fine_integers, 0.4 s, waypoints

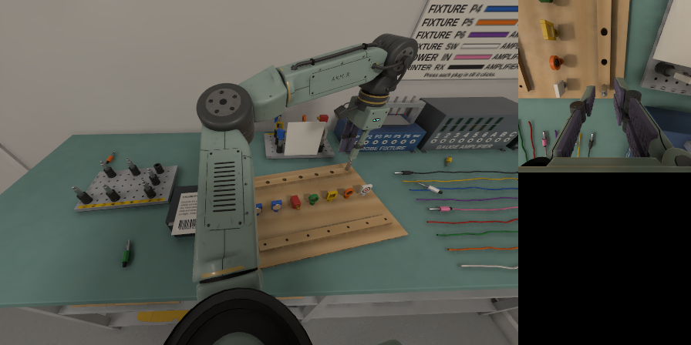R 602 -394 106, -1 1 -100, 100 -4 -1, 28. Base. Camera 235 -20 452, 69 -18 -70, -25 -97 0
60222,-39354,10613,-22624,-21657,16,2786,0,0,0

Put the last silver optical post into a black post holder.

59951,-41366,9251,-22624,-21836,53,2786,-17,2,1
